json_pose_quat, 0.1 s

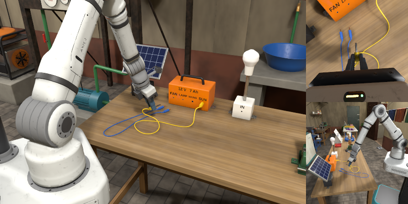R 503 306 72, 34 4 -94, 11 -99 0, 14. Base. Camera 26 -651 675, 40 78 -48, 89 -46 -2
{"arm": {"position": [0.503, 0.306, 0.072], "rotation": [0.009, -0.983, -0.056, -0.175], "gripper": 0.014}, "base": [0.000, 0.000, 0.000]}

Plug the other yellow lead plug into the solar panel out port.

{"arm": {"position": [0.481, 0.363, 0.071], "rotation": [0.025, -0.975, -0.137, -0.174], "gripper": 0.000}}
